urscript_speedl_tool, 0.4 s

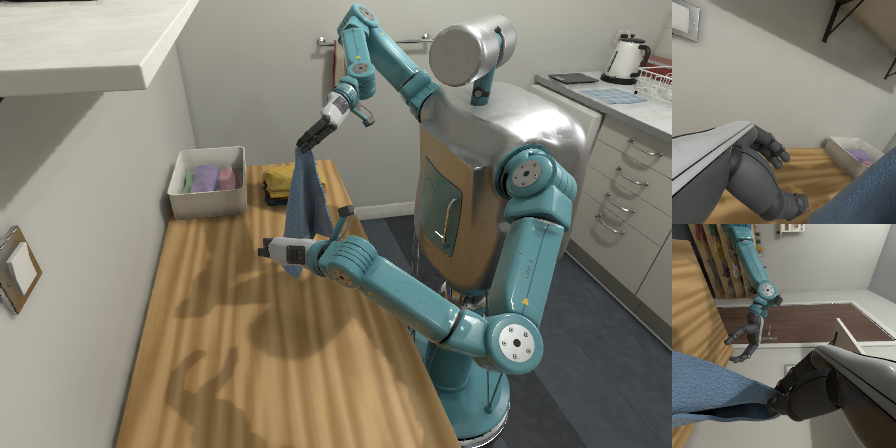R -70 381 876, -73 65 -20, 0 -30 -95, 0, tips 19 40 125, 21 54 127, 4 44 125. L -99 526 703, -12 50 86, 99 3 13, 47, tips 16 -16 124, 21 -78 125, 4 -78 125. Base. Camera 772, 0 56 83, 100 0 0

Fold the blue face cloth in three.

speedl(in_tool([0.000, 0.000, 0.000, 0.00, 0.00, 0.00]), a=5) # right
rq_move(255) # right
set_thumb([0.000, 0.000, 0.000]) # right
set_index([0.000, 0.000, 0.000]) # right
set_middle([0.000, 0.000, 0.000]) # right
speedl(in_tool([-0.018, 0.052, 0.032, 0.42, -0.03, -0.19]), a=5) # left
rq_move(129) # left
set_thumb([0.000, 0.000, 0.000]) # left
set_index([0.000, 0.000, 0.000]) # left
set_middle([0.000, 0.000, 0.000]) # left
set_base([0.000, 0.000, 0.000])
